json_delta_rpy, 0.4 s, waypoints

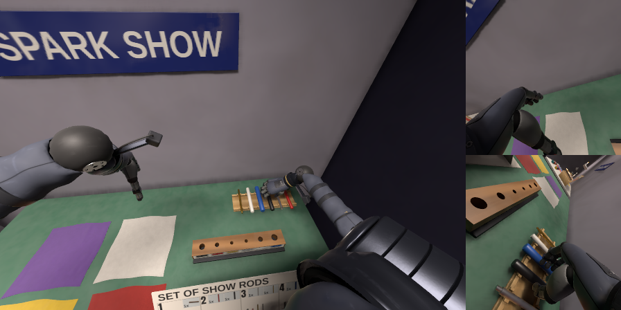R 436 -454 871, 22 -10 -97, 41 91 0, 38, tips 15 20 124, 21 73 125, 4 74 126, -12 74 122, -28 76 110. L 518 48 1204, 0 0 -100, -100 0 0, 96, tips 15 12 123, 21 -106 124, 4 -106 125, -13 -107 122, -28 -104 102. Base. Head -30 40. Camera 124 -43 1551, 66 -39 -64, -50 -86 0

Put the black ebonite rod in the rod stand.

{"right": {"position": {"x": 0.2, "y": -0.2, "z": -40.2}, "rotation": {"roll": -0.1, "pitch": -0.1, "yaw": -0.1}, "thumb": {"thumb_x": 0.1, "thumb_y": -0.3, "thumb_z": 0.1}, "index": {"index_x": 0.0, "index_y": 0.1, "index_z": 0.0}, "middle": {"middle_x": 0.0, "middle_y": -0.1, "middle_z": 0.0}, "ring": {"ring_x": 0.0, "ring_y": -0.9, "ring_z": 0.0}}}
